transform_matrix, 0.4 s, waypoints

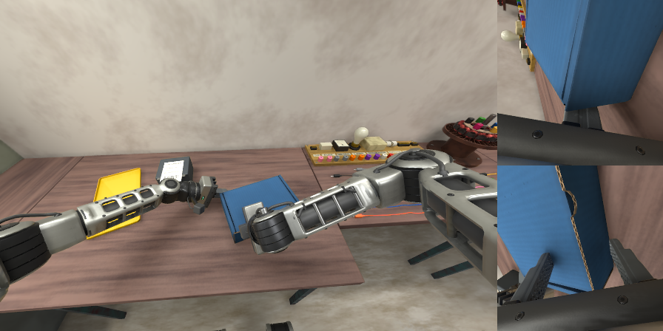R 359 -33 62, 50 14 -85, -83 -22 -52, 73. L 498 29 37, 22 -86 -47, -12 45 -88, 0. Base. Camera 122 -7 538, 72 -6 -69, -9 -100 0
right matrix: 0.262 -0.826 0.500 0.359 -0.965 -0.220 0.141 -0.033 -0.007 -0.519 -0.855 0.062; gripper: 0.073
left matrix: -0.968 -0.120 0.221 0.498 -0.251 0.452 -0.856 0.029 0.003 -0.884 -0.467 0.037; gripper: 0.000
base: 0.000 0.000 0.000

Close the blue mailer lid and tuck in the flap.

right matrix: 0.261 -0.827 0.497 0.360 -0.965 -0.220 0.141 -0.033 -0.007 -0.517 -0.856 0.056; gripper: 0.072
left matrix: -0.968 -0.120 0.221 0.499 -0.251 0.452 -0.856 0.029 0.003 -0.884 -0.467 0.037
